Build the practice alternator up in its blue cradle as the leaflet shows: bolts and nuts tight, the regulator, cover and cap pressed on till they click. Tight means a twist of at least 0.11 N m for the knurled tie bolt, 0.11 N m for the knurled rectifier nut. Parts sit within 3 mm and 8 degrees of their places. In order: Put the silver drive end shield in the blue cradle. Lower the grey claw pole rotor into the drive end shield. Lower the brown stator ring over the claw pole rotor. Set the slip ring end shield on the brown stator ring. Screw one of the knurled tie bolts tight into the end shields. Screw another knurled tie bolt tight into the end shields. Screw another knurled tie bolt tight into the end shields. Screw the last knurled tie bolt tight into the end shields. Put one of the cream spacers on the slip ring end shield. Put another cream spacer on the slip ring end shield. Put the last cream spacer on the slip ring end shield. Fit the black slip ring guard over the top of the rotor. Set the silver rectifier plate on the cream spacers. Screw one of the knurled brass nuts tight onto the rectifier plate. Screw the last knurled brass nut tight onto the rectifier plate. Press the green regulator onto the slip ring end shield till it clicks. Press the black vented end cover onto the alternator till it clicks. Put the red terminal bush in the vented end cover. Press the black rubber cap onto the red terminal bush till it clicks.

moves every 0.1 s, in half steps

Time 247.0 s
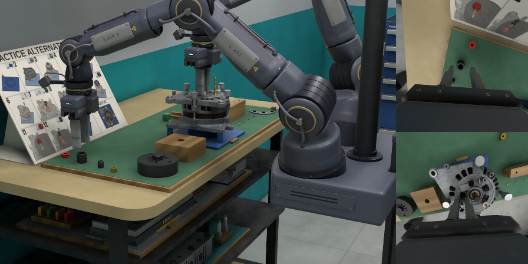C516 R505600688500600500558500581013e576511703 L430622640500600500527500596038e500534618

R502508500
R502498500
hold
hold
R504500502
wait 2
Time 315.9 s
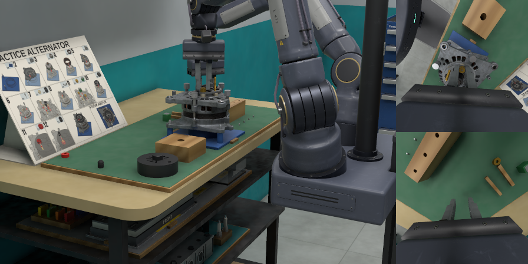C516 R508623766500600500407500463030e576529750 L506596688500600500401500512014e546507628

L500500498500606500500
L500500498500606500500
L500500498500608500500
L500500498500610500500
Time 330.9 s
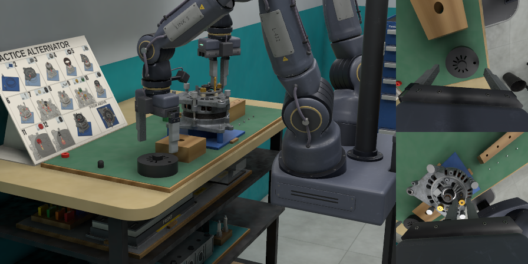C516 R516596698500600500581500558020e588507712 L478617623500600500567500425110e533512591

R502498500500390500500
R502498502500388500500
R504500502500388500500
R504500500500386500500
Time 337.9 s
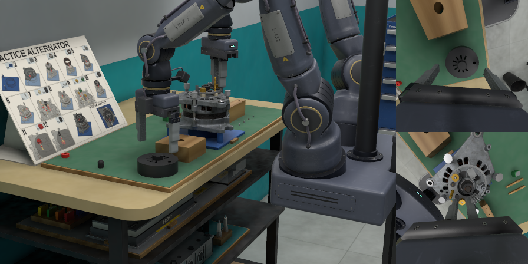C516 R516596698500600500434500575020e586510721 L478617623500600500567500425110e533512591

R502498500500388500500
R504500502500388500500
R502500502500386500500
R502500500500388500500
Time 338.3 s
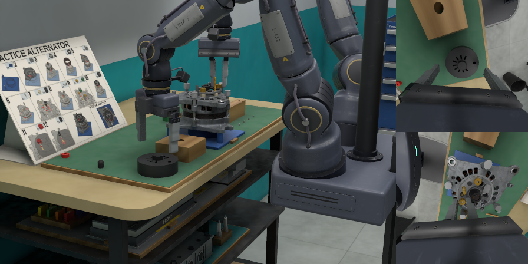C516 R516596698501600500400501502020e585512726 L478617623500600500567500425110e533512591

R502498500500390500500
R502498500500386500500e496506515
R502500500498386500500
R502500500500386500500
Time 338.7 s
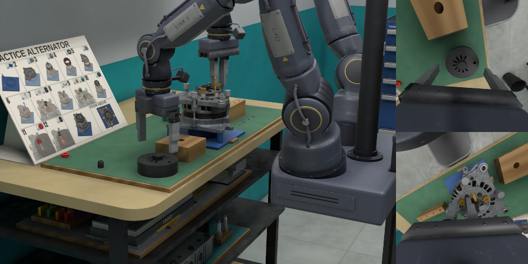C516 R516596698501600500431500427020e584513729 L478617623500600500567500425110e533512591

R504500502500396500480
R502498500500436500500
R502498500500482500500
hold
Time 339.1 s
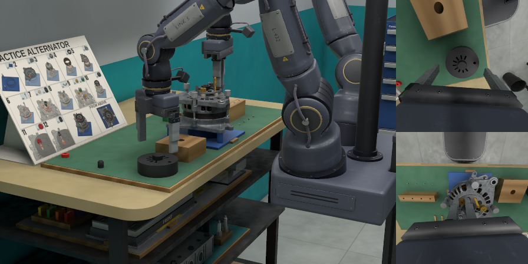C516 R516596698501600500463501407014e583515732 L478617623500600500567500425110e533512591

hold
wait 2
R504500502500546500500
R504500502500592500500
R504500500500612500500
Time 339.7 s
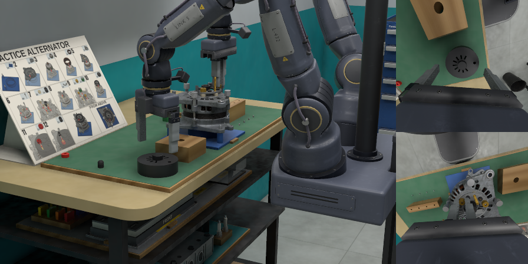C516 R516596698501600500435500424014e583514730 L478617623500600500567500425110e533512591

R504500500500612500500
R504500500500610500500
R504500500500610500500
R502500500500608500500
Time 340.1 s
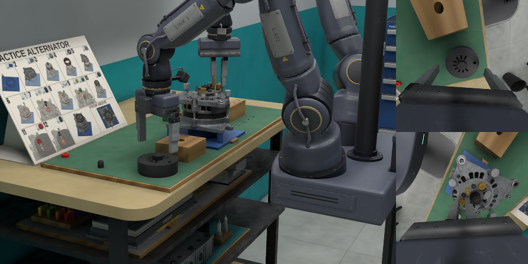C516 R516596698500600500400500498014e585512726 L478617623500600500567500425110e533512591

R502500500500608500500
R502500500500612500500
R502500500500610500500
R502500500500610500500
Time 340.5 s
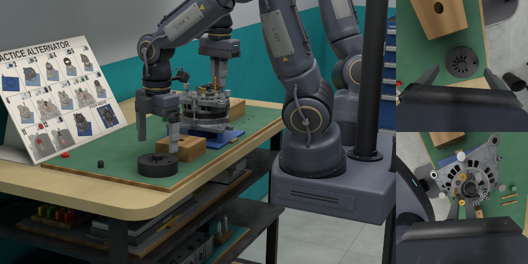C516 R516596698500600500430500571014e586510722 L478617623500600500567500425110e533512591

R502500500500610500500
R502500500500608500500
R502500500500610500500
R502500502500610500500
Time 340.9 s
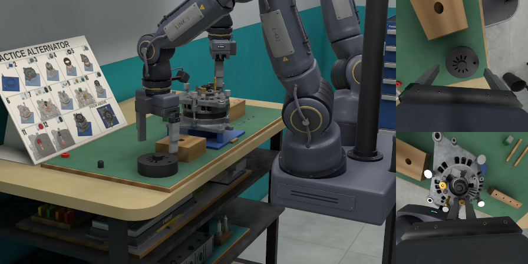C516 R516596698500600500505500600014e587509717 L478617623500600500567500425110e533512591

R502500502500610500500
R502500502500610500500
R502500502500610500500
R502500502500612500500
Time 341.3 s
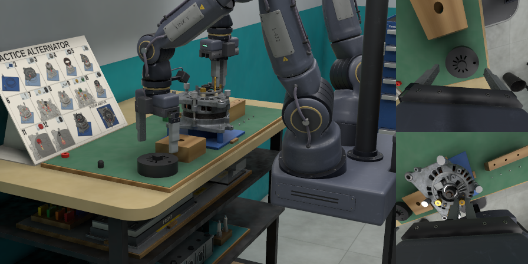C516 R516596698500600500577500564014e587508713 L478617623500600500567500425110e533512591

R502500502500612500500
R502500502500610500500
R502500502500610500500e502496466
R502500502502608500500
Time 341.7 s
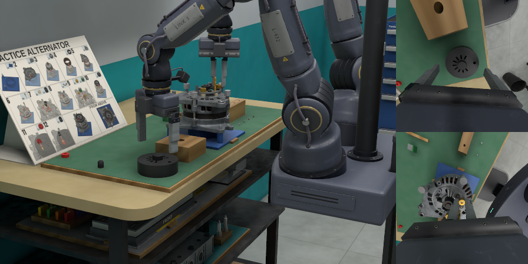C516 R516597698500600500599500487014e588507707 L478617623500600500567500425110e533512591

R502500502502610500500
R502500502500612500500
R502500502500604500514
R502500502500568500506
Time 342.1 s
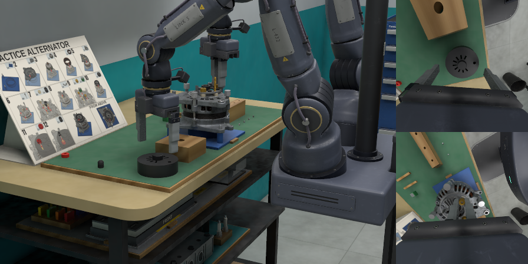C516 R516597698500600500559500419014e588507700 L478617623500600500567500425110e533512591

R502500502502520500500
R502498502502460500500
R502498502500412500500
R504498502498392502500
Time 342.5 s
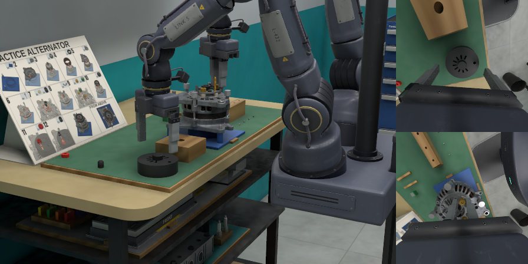C516 R516596698500600500574500433020e588507702 L478617623500600500567500425110e533512591

R504498500500388502500
R504498500500386500500
R502498500500386500500
R502500500500388500500
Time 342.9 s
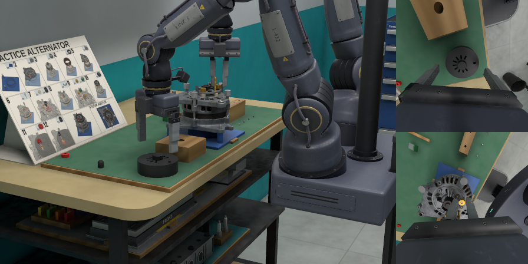C516 R516596698500600500600500510020e588507709 L478617623500600500567500425110e533512591

R502500500500388500500
R502498500500390500500
R502498500500388500500
R502498500500388500500
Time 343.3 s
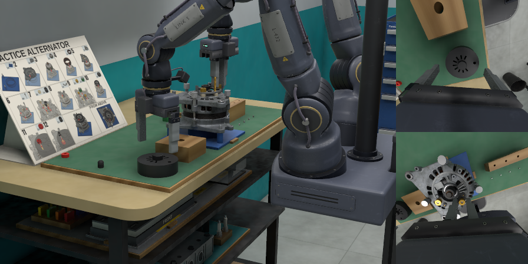C516 R516596698500600500560500580020e587508714 L478617623500600500567500425110e533512591

R502498500500386500500
R504500502500390500500
R504500502500390500500
R502500500500386500500
